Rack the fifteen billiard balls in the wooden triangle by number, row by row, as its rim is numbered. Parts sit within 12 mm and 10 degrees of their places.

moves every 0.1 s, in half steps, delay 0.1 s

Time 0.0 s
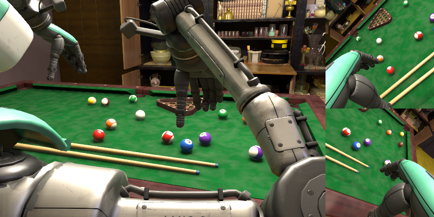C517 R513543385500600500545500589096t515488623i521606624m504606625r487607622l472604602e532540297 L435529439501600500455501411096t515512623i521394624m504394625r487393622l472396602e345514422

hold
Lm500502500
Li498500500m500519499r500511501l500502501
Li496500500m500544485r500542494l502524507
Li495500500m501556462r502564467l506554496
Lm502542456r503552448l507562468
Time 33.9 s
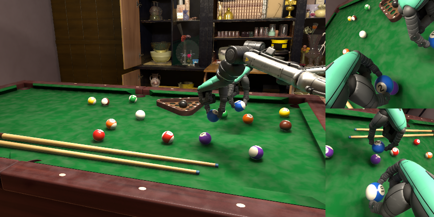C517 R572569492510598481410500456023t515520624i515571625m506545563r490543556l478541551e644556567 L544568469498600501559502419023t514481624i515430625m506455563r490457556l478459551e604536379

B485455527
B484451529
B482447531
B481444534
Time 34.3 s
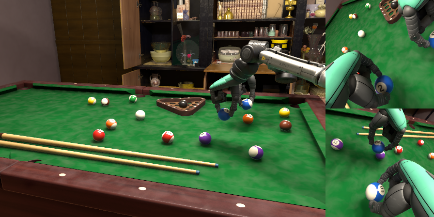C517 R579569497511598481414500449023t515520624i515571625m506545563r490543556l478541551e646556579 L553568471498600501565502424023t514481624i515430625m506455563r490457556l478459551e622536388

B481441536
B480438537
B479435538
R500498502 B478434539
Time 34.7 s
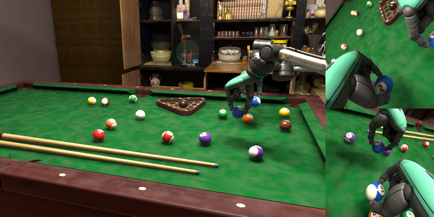C517 R591569506513598483421500439023t515520624i515571625m506545563r490543556l478541551e648556594 L568568478498600500573502432023t514481624i515430625m506455563r490457556l478459551e644536401

B478432540
B478431541
B478430542
B478430542
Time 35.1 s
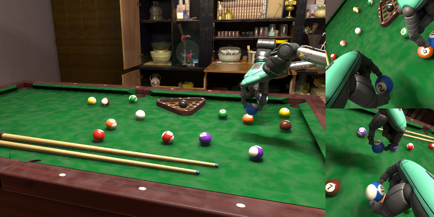C517 R600569515515598484427500431023t515520624i515571625m506545563r490543556l478541551e647556610 L580568484498600500580502440023t514481624i515430625m506455563r490457556l478459551e667536418

B478430542
B477430542
B477431541
B478432540
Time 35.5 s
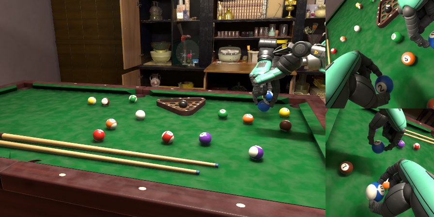C517 R609569527517598486436500423023t515520624i515571625m506545563r490543556l478541551e645556627 L594568494498600500587502450023t514481624i515430625m506455563r490457556l478459551e687536439

B479434539
B479436538
B480438537
B481440536
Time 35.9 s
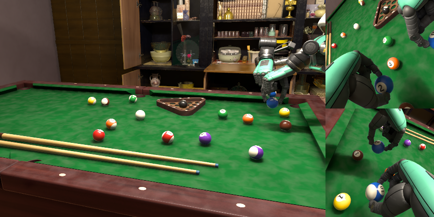C517 R617569540518598488447500415023t515520624i515571625m506545563r490543556l478541551e640556642 L606568506498600500592502462023t514481624i515430625m506455563r490457556l478459551e704536460

B482443534
B482447532
B483451529
B484455527
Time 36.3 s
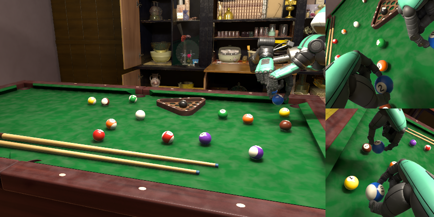C517 R622569550519598490454500411023t515520624i515571625m506545563r490543556l478541551e636556654 L613568514498600499595502470023t514481624i515430625m506455563r490457556l478459551e716536479

B486458525
B488463523
B489467519
B490472516
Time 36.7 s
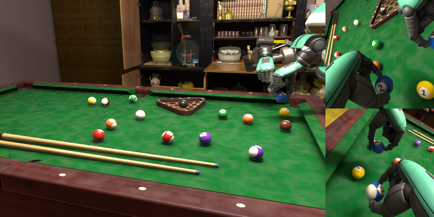C517 R625569559520598491461500408023t515520624i515571625m506545563r490543556l478541551e632556662 L619568523498600499597502477023t514481624i515430625m506455563r490457556l478459551e723536493

B492477514
B494483511
B496488508
B497492504
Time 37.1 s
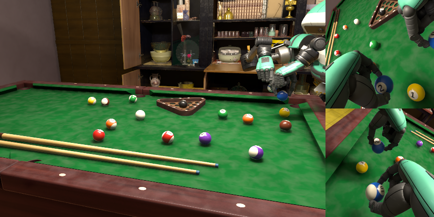C517 R626569562520598492464500407023t515520624i515571625m506545563r490543556l478541551e629556666 L622568526498600499598502480023t514481624i515430625m506455563r490457556l478459551e727536500

B499496502
B501496502
B505493504
B508487506
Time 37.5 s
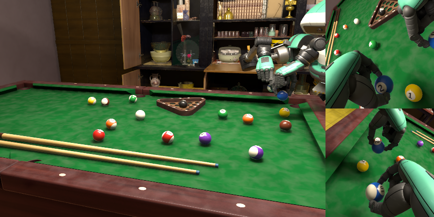C517 R626569563520598492465500406023t515520624i515571625m506545563r490543556l478541551e628556667 L622568527498600499598502481023t514481624i515430625m506455563r490457556l478459551e727536502

B511481509
B514476511
B517472514
B520467516
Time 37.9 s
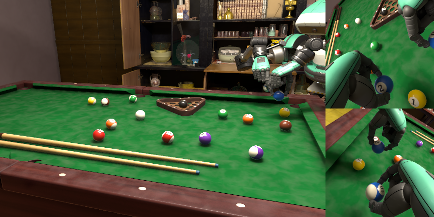C517 R619569564520598493468500405023t515520624i515571625m506545563r490543556l478541551e617556668 L616568528498600499599502484023t514481624i515430625m506455563r490457556l478459551e721536506

B522463519
B525459520
B527456522
B529452523
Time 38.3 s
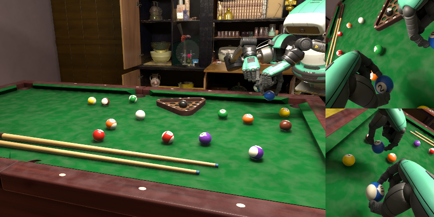C517 R608569566521598494472500404023t515520624i515571625m506545563r490543556l478541551e599556670 L607568529498600499599502489023t514481624i515430625m506455563r490457556l478459551e712536514

B531449525
B533446526
B535444528
B536443528
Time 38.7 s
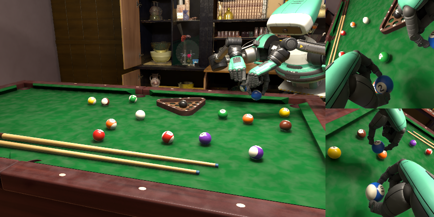C517 R591569567521598496480500402023t515520624i515571625m506545563r490543556l478541551e574556670 L593568531498600499600502496023t514481624i515430625m506455563r490457556l478459551e698536524

B536442529
B536441529
B537440530
B538439530
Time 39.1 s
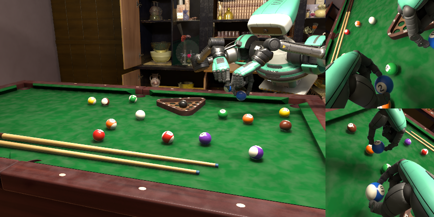C517 R572569567522598497488500401023t515520624i515571625m506545563r490543556l478541551e546556668 L577568531498600499600502505023t514481624i515430625m506455563r490457556l478459551e683536533

B537440530
B536441529
B535443528
B535444528
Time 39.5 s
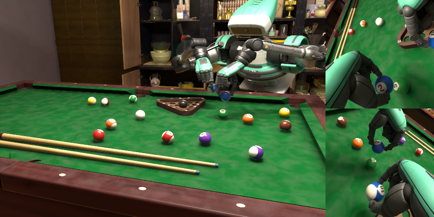C517 R553569566522598499497500400023t515520624i515571625m506545563r490543556l478541551e518556664 L561568530498600499599502513023t514481624i515430625m506455563r490457556l478459551e666536541

B533446527
B531449525
B529452523
B528455522
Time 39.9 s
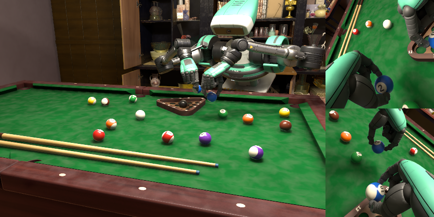C517 R536569563522598501504500400023t515520624i515571625m506545563r490543556l478541551e494556659 L546568528499600498598502521023t514481624i515430625m506455563r490457556l478459551e651536546

B525458521
B523463518
B520467516
B517472514
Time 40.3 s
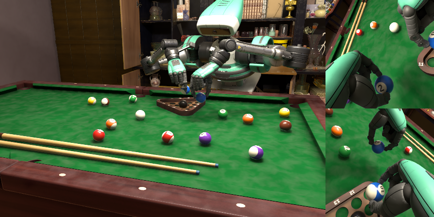C517 R523569560522598502510500400023t515520624i515571625m506545563r490543556l478541551e477556653 L535568525499600498596502527023t514481624i515430625m506455563r490457556l478459551e640536550

B514476512
B511481509
B508486507
B505491504
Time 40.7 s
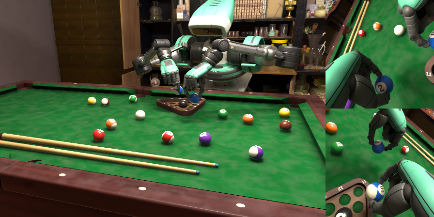C517 R516569558522598503513500401023t515520624i515571625m506545563r490543556l478541551e468556650 L530568524499600498595502530023t514481624i515430625m506455563r490457556l478459551e634536552

hold
Lt502485497
hold
hold
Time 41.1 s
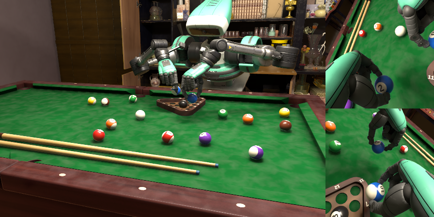C517 R515569557522598503514500401023t515520624i515571625m506545563r490543556l478541551e467556650 L529568524499600498595502530023t514481624i515430625m506455563r490457556l478459551e633536552

hold
R481500493500492500500
R462504487500482500500
R442508478500472500500
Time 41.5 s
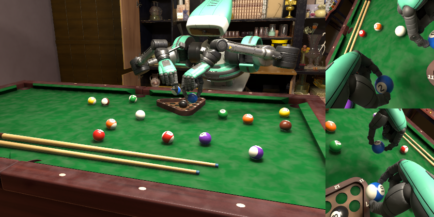C517 R513569556521598504517500402023t515520624i515571625m506545563r490543556l478541551e468556650 L529568524499600498595502530023t515481624i515430625m506455563r490457556l478459551e633536552

R431510476500466500500 L498498504500502500500
R427508474498466501500 L491502523500510500500
R433506475497468499500 L483504547500518500500
R446504481498474501500 L475508570500528500500
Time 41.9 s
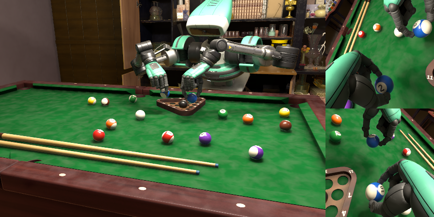C517 R497572550520598509542500409023t515520624i515571625m506545563r490543556l478541551e470555645 L527569528499600498597502524023t515481624i515430625m506455563r490457556l478459551e633537552

R458504487498480501500 L467510584500536500500
R476502492498488501500 L466514593500540500500
L464512594500540500500e470504498
L464512594502538499500e463502498
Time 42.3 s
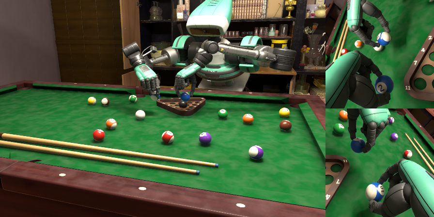C517 R491573548519598510551499414023t515520624i515571625m506545563r490543556l478541551e472553642 L520572546499600498600501497023t515481624i515430625m506455563r490457556l478459551e627539551

L465512595502538499500e458506499
L467514594502540499500e454512500
L465512591500540500500e451510502
L465510588500538500500e450510505
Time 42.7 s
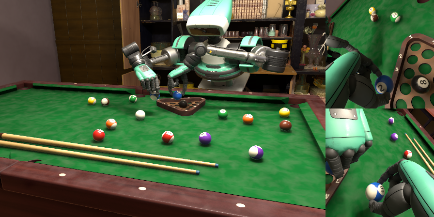C517 R491573548519598510551499414023t515520624i515571625m506545563r490543556l478541551e472554642 L514574564499600499596500472023t515481624i515430625m506455563r490457556l478459551e618540551

Rt501514498 L469510583500534500500e450508507
L475508567500528500500e457508507
L481508551500522500500e467508505
L490504528e482504502
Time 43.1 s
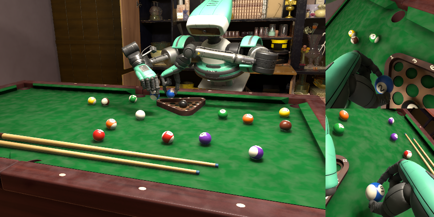C517 R491573548519598510550499414024t515520625i515571625m506545563r490543556l478541551e472554642 L507577579499600499587500451023t515481624i515430625m506455563r490457556l478459551e608542553

L497498509501504502500
hold
hold
L503516501
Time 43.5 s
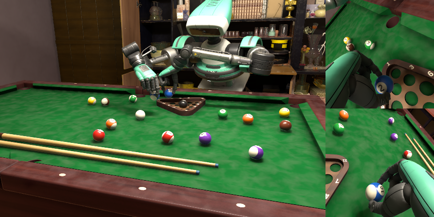C517 R491572548518598510551499414024t515520625i515571625m506545563r490543556l478541551e472554642 L506577582499600499585501448023t515481624i515430625m506455563r490457556l478459551e608542553

L504534502
L504544502t500485497
L501542502502500499500
L501534502
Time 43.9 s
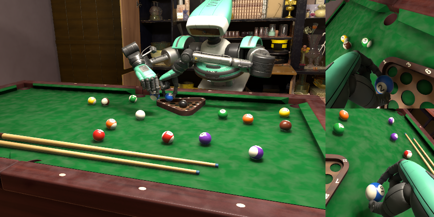C517 R491573548519598510550499414024t515520625i515571625m506545563r490543556l478541551e472554642 L507584582499600499585501448023t514481624i515430625m506455563r490457556l478459551e609546553

L501522502
L501510502
hold
L500498500
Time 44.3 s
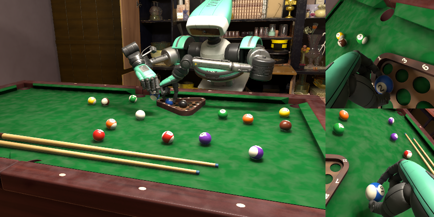C517 R491573548519598510550499414024t515520625i515571625m506545563r490543556l478541551e472554642 L507588582499600500585501448023t514480624i515430625m506455563r490457556l478459551e609548553

hold
hold
Re495484503
Re489474509 L501498502
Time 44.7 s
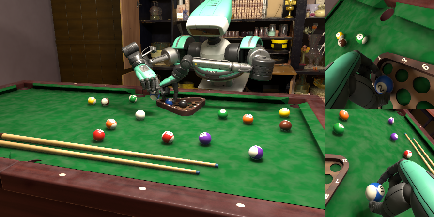C517 R491573548518598510551499414024t515520625i515571625m506545563r490543556l478541551e472553642 L507588582499600500585501448023t514481624i515430625m506455563r490457556l478459551e609548553

R498496501500500500500e488466511
Re490474507
hold
hold
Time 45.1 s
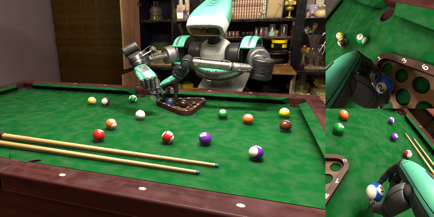C517 R491573548519598510551499414024t515520625i515571625m506545563r490543556l478541551e470548643 L507588582499600500585501448023t514480624i515430625m506455563r490457556l478459551e609548553

hold
L500498500t501490499i502510498
L497500499t500497500i500503500
L497498499t500501500i500499500
L500494500t500501500i500499500
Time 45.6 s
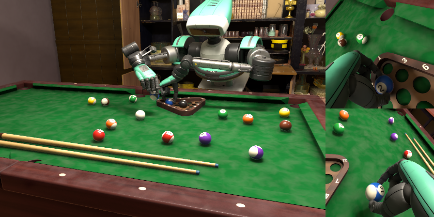C517 R491573548519598510551499414024t515520625i515571625m506545563r490543556l478541551e470548643 L506589582499600500585501448024t514481625i515429626m506455563r490457556l478459551e608548553

L503478498t500502500i500498500
L508464494t500502500i500498500e508478497
L530458477500494500500t501506500i500492500m500501503r500501502l500501502
L553460457500488500500t501507500i500490500m500500506r500504503l501503503
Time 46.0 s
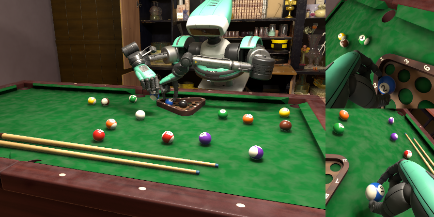C517 R491573548519598510551499414024t515520625i515571625m506545563r490543556l478541551e470547643 L508584581499600500585501448028t514483625i515427626m506455563r490457556l478459551e611544552

L574474441500482500500t501504500m500500506r500501505l500502505
L584486434500480500500m500500506r500501503l500501503
L587496432499478498500m500500505r500499505l500500502e599494504
L587498432499478498500m500501505l501500502e596492510
